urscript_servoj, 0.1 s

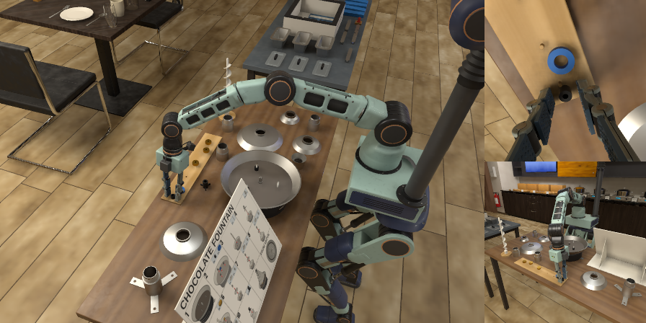R joints -10 72 21 48 -14 58 -61, 675 251 742, 1 15 -99, -99 11 0, 32. Torso joints 294. Base. Camera 166 1033 1777, 22 -69 -69, -94 -34 4
servoj([-0.1686, 1.2542, 0.3659, 0.8446, -0.2414, 1.0189, -1.0573])
rq_move(195)
set_torso([0.294])
set_base([0.000, 0.000, 0.0000])

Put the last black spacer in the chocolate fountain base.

rq_move(232)
